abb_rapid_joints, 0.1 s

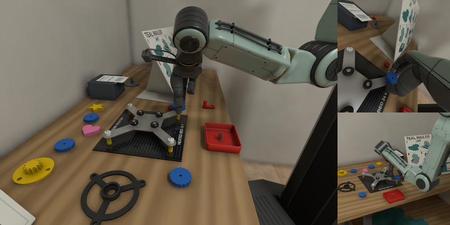R joints 2 6 102 -39 -112 89, 483 -142 60, 0 0 -100, -27 -96 0, 40, tips 19 26 149, 31 86 150, 8 85 150, -13 52 67. Torso joints 664. Camera 611 375 317, -16 -86 -48, -99 17 2
MoveAbsJ [2.5,6.2,102.2,-39.3,-112.3,89.0], vmax, fine, tool0;
g_MoveTo 40.0;
Set_thumb [18.8,26.5,148.7];
Set_index [30.7,85.9,150.0];
Set_middle [8.1,85.4,149.6];
Set_ring [-13.4,52.2,67.3];
Set_torso [664.0];

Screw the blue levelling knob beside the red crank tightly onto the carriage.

MoveAbsJ [2.4,5.9,102.6,-39.4,-111.9,88.1], vmax, fine, tool0;
g_MoveTo 40.4;
Set_thumb [18.8,25.5,148.7];
Set_index [31.8,85.6,150.0];
Set_middle [8.1,86.4,149.6];
Set_ring [-13.3,52.3,67.3];
